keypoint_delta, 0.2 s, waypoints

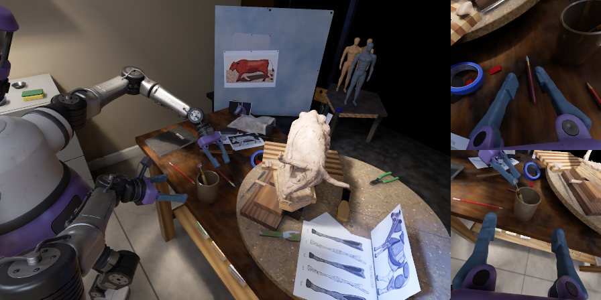R -144 601 586, 65 50 57, 65 0 -76, 100. L 9 670 803, 50 59 -64, -79 0 -62, 32. Camera 736, 2 60 80, 100 -4 0

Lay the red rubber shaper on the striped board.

R501501500500500501500500501 L503516496498500500498500499
